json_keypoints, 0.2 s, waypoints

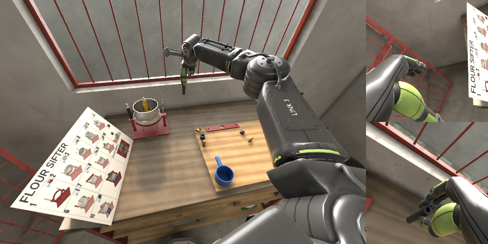R 709 -331 317, 2 3 -100, 93 -36 1, 9, tips 15 34 124, 24 59 126, 6 56 125, -10 43 56, -22 42 51. L 376 345 415, 1 0 -100, -98 -18 -1, 96, tips 15 12 123, 21 -106 124, 4 -106 125, -13 -107 122, -28 -104 102. Base. Head -25 42. Camera 100 -35 642, 67 -32 -67, -43 -90 0
{"right": {"points": [706.4, -335.4, 437.1, 695.1, -326.2, 317.2, 722.0, -336.5, 317.3], "thumb": [14.6, 34.0, 124.0], "index": [24.0, 59.4, 126.0], "middle": [6.1, 56.3, 124.9], "ring": [-9.8, 42.8, 55.8], "little": [-22.0, 41.6, 51.1]}, "left": {"points": [374.6, 345.7, 534.8, 318.8, 335.2, 414.2, 433.0, 355.5, 415.4], "thumb": [15.0, 12.0, 123.1], "index": [21.1, -105.7, 124.2], "middle": [4.0, -106.2, 125.3], "ring": [-12.5, -106.9, 121.5], "little": [-28.1, -104.4, 102.2]}, "base": [0.0, 0.0, 0.000], "head": [-0.443, 0.732]}

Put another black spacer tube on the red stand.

{"right": {"points": [705.4, -334.9, 438.0, 698.4, -327.4, 318.0, 717.1, -334.6, 318.2], "thumb": [16.8, 42.1, 121.8], "index": [22.4, 51.8, 123.6], "middle": [6.1, 55.3, 124.5], "ring": [-9.8, 42.9, 55.5], "little": [-21.7, 41.6, 51.1]}, "left": {"points": [373.6, 346.5, 534.8, 317.9, 336.0, 414.2, 432.1, 356.3, 415.4]}, "base": [1.0, 8.0, 0.090]}
